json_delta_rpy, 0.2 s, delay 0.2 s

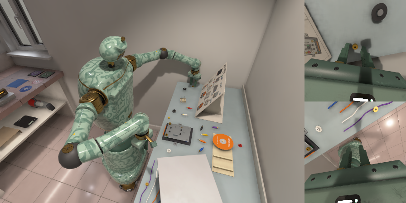R 388 -309 134, -1 0 -100, -31 -95 0, 21. L 550 534 27, 0 0 -100, -89 46 0, 32. Base. Camera 617 -753 857, -27 73 -63, 95 31 -5

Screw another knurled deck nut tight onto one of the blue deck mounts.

{"left": {"position": {"x": 0.1, "y": 0.1, "z": -0.5}}}
